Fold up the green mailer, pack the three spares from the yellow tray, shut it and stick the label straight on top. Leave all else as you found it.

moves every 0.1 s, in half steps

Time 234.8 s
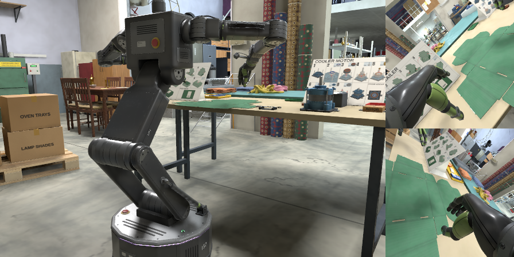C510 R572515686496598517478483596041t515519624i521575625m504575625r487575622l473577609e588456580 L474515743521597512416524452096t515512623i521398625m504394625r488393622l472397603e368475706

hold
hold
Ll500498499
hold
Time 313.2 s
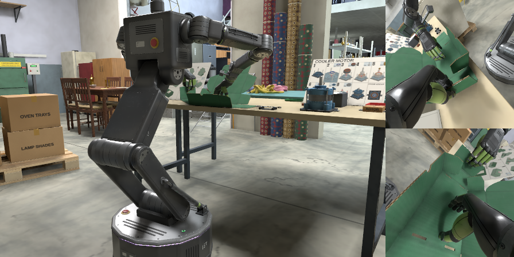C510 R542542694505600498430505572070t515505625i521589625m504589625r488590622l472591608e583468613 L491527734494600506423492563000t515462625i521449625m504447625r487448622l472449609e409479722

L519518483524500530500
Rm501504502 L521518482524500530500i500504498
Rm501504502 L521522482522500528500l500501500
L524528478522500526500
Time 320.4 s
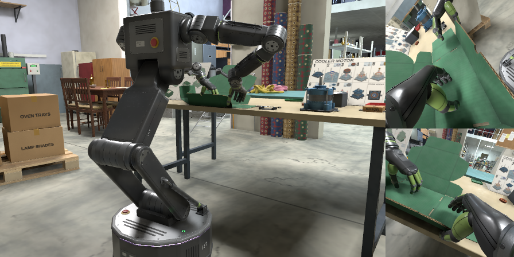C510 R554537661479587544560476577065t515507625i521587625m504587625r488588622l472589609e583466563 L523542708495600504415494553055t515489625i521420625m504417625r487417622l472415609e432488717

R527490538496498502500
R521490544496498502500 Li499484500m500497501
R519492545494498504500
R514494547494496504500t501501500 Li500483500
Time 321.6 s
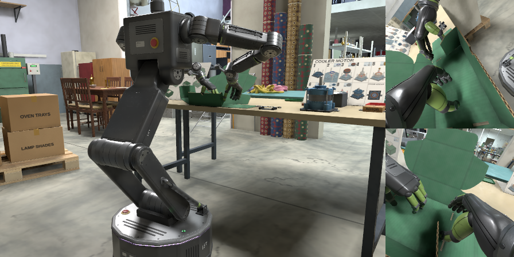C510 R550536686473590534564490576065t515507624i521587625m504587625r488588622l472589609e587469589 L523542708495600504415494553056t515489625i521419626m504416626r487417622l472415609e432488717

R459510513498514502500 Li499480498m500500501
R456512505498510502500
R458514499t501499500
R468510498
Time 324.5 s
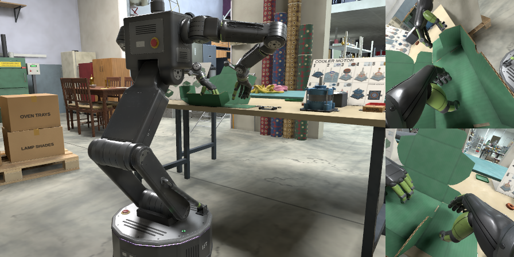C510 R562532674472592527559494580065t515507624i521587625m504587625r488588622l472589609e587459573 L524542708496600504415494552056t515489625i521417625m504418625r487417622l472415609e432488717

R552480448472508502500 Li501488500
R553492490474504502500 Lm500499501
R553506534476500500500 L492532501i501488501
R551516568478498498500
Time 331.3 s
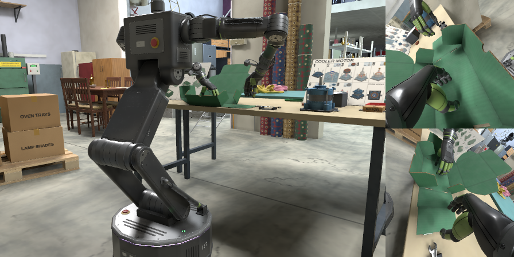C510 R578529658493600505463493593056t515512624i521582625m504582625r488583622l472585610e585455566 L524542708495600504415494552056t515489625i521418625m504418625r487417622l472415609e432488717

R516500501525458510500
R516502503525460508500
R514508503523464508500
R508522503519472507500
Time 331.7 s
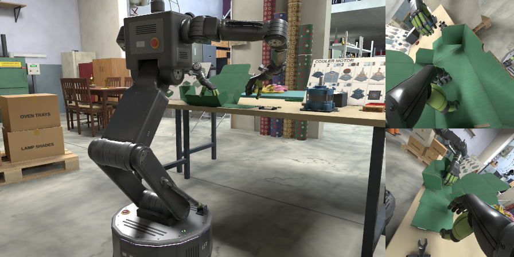C510 R581530658482597519439474575056t515512624i521582625m504582625r488583622l472585610e586459570 L524542708495600504415494552056t515489625i521418625m504418625r487417622l472415609e432488717

R504534504512482503500
R502540502504490502500
R500540502
R498538504e497526508
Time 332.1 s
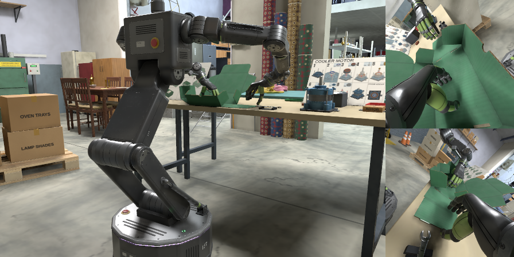C510 R581538659478595522433469568056t515512624i521582625m504582625r488583622l472585610e586464575 L524542708495600504415494552056t515489625i521418625m504418625r487417622l472415609e432488717

R500530504e496528506
R500518502 Li499492501
R498514500
R498514500500500500500 Lm500499501
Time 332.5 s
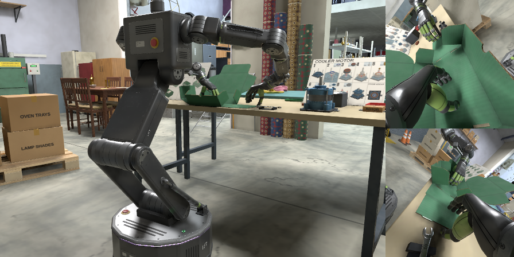C510 R582541659479595522433469568053t515514624i521582625m504582625r488583622l472585610e586467575 L524542708495600504415494552056t515489625i520418625m504418625r487417622l472415609e432488717

Rt499497501 Li500492501
R496512502
R494508504t499496501
R491506509t499496501
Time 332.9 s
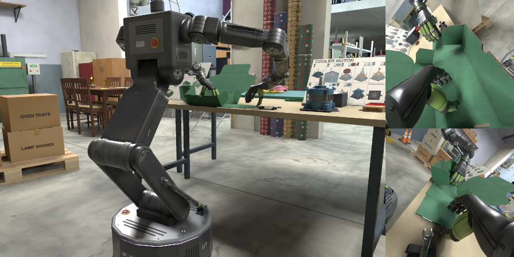C510 R581540659479595522433470568055t515512624i521582625m504582625r488583622l472585610e586467575 L524542708496600504415494552056t515489625i520418626m504418626r487417622l472415609e432488717

R487506511 Li501491500
R485508513t499498500
R485510513t500501500
R485510513t500503500 Lm500499500
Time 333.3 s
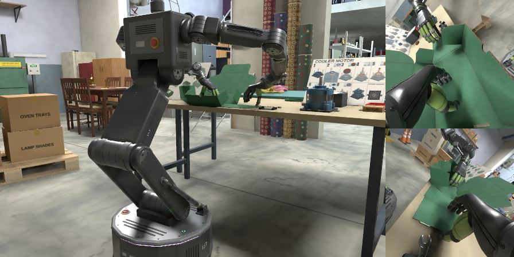C510 R579540661479595522433470568060t514507625i521582625m504582625r488583622l472585610e586467575 L524542708495600504415494552056t515489625i521418626m504418626r487417622l472415609e432488717

R485510513
R485510513t501505500
Rt501506500 Li501492500
R492510507t502507500
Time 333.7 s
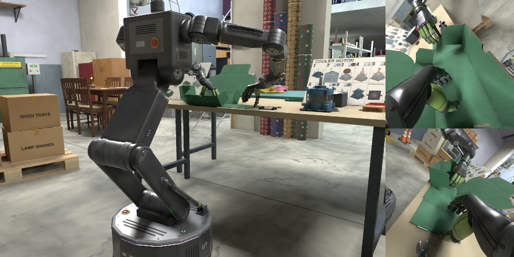C510 R577540663480596522433470568060t514508624i521582625m504582625r488583622l472585610e586467576 L524542708495600504415494552056t515489625i521418625m504418625r487417622l472415609e432488717

Rt502507500
Rt502508500
R492508505t502509500
R492504507
R490496507t503510500
R490490507502500504500t503511500
R490482507504500506500t504512500
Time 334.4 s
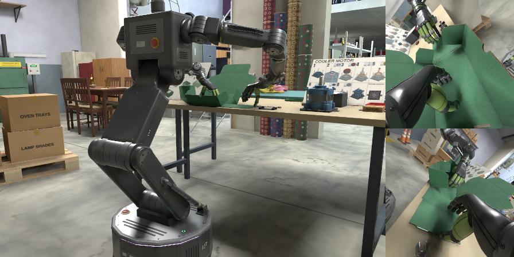C510 R577539663479595522434470568061t514507624i521582625m504582625r488583622l472585610e586467576 L524542708495600504415494552056t515489625i521418625m504418625r487417622l472415609e432488717

R490472507504498506500t504514500
R489468509504498506500t504515500 Li501491501
R485464511504500506500t504516500
R481460514507500508500t504518499
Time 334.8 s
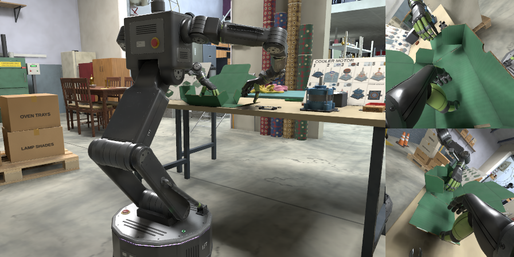C510 R576532664477594525434466567062t514506625i521582625m504582625r488583622l472585610e586466574 L524542708495600504415494552056t515489625i521418625m504418625r487417622l472415609e432488717

R477460518507498508500t504519499
R473464520505498508500t504521499 Li500490500m499498500
R477468518504500506500t504522498e502490502
R487476509t505522498
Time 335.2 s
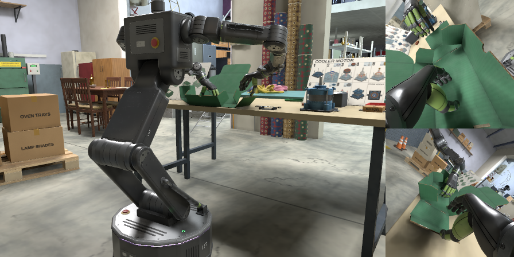C510 R573524666474593528435462566054t515514624i521582625m504582625r488583622l472585610e586463573 L524542708495600504415494552056t515489625i521418625m504417625r487417622l472415609e432488717

R507496491498500502500t504519498
R528516474496500498500
R540532467494500494500t498491501 Lm500500501
R536548471494500494500t497485502 Lm500501501
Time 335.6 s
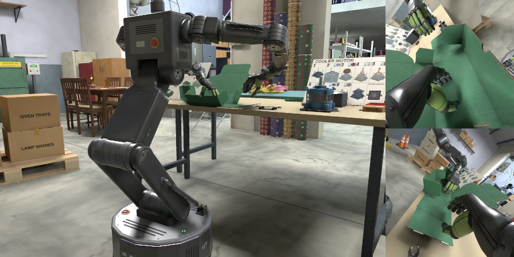C510 R579529661476594524434466567045t517522624i521582625m504582625r488583622l472585610e586463571 L524542708495600504415494552057t515489625i521417625m504416625r487417622l472415609e432488717

R521560484496500494500t497486501 Li501492501
R506564498496500496500
R500540504
R500512502 Li500491501m500500501
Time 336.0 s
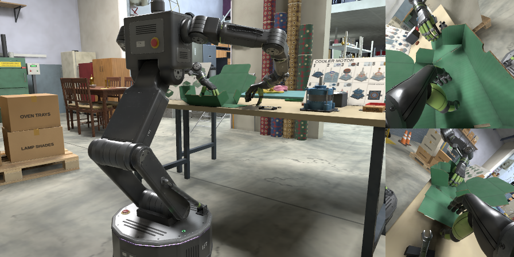C510 R581539659478595522433469568055t515512624i521582625m504582625r488583622l472585610e586467574 L524542708495600504415494552056t515489625i521418625m504417625r487417622l472415609e432488717

R500500502
hold
R496500504 Li500491500
R483500515e503496508
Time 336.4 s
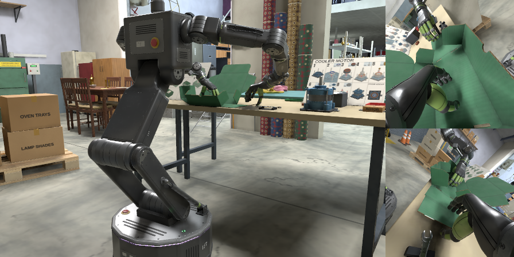C510 R581539659478595522433469568056t515512624i521582625m504582625r488583622l472585610e586467574 L524542708495600504415494552056t515489625i521418626m504417626r487417622l472415609e432488717

R470500528502500502500e503498514
R465498535
R462498533502500502500 Li500490500
R464492533502500504500e499514510
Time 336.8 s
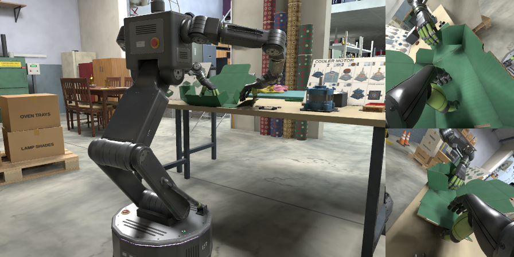C510 R573539666477594524434467567058t515509624i521582625m504582625r488583622l472585610e586468577 L524542708495600504415494552056t515489625i521418626m504418626r487417622l472415609e432488717

R466484531504500506500t500503500 Lm501500500
R472468526507500508500
R476452522509500509500t501503501
R479446520511500509500t501503501e497504488 Li500490500
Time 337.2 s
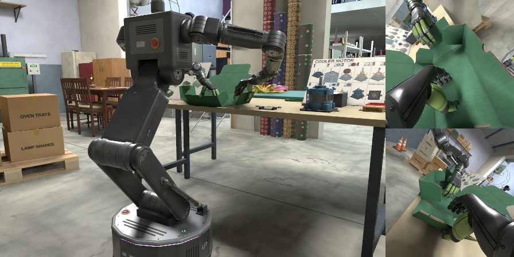C510 R568533671472592528436461566057t515511624i521582625m504582625r488583622l472585610e586469577 L524542708495600504415494552056t515489625i521418626m504418625r487417622l472415609e432488717

R481444517511500509500e497504488
R475448520509500509500t501505500
R470450526509500509500t501506500 Lm499500500
R466454531509500507500t501506500 Li499490500
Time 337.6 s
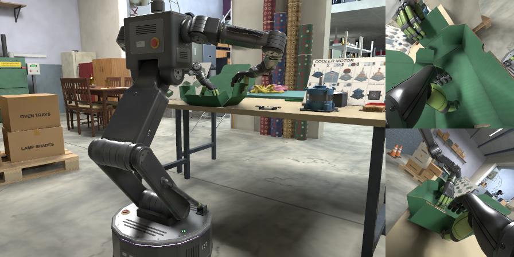C510 R562520676466587535439451562057t515511625i521582625m504582625r488583622l472585610e586469576 L524542708495600504415494552056t515489625i521418625m504418625r487417622l472415609e432488717

R464458533507500508500t501506500
R463464535
R459468539502500504500 Li500490500
R457476539
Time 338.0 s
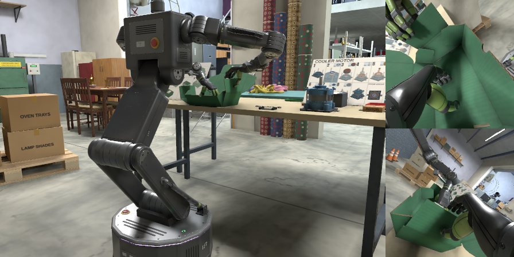C510 R554513683463585538441447561054t515513625i521582625m504582625r488583622l472585610e586469580 L524542708495600504415494552056t515489625i521418625m504417625r487417622l472415609e432488717

R459482539
R474486526t501502499
R494486506t501501499 Lm500500501
R521488484
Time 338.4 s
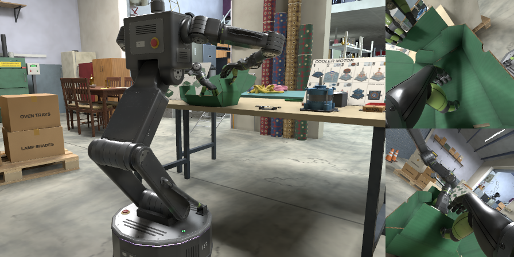C510 R548509688463585538441447561053t516514624i521582625m504582625r488583622l472585610e587469584 L524542708495600503415494552057t515489625i521417625m504417625r487417622l472415609e432488717

R538488467
R545488460t499500500 Lm500501501
R547488460t499499500
R547492460
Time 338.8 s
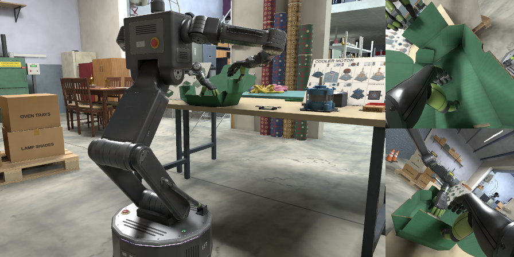C510 R558507680463585538441447561054t515513624i521582625m504582625r488583622l472585610e586467576 L524542708495600504415494552056t515489625i521418625m504417625r487417622l472415609e432488717

R547496460 Li501490501
R547498460t500499500 Lm501501501
R543498465
R527498480
